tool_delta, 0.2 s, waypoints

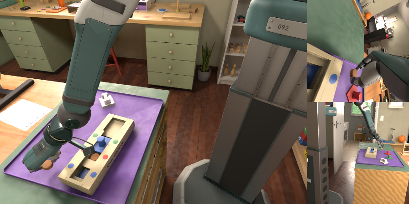R -336 512 328, -28 90 33, -77 0 -64, 13, tips 15 27 124, 15 66 125, 6 44 66. Base. Camera 568, -2 64 76, 100 2 0

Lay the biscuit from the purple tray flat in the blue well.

R518474467499500497487t500506499i501494499m500501499 B500500500
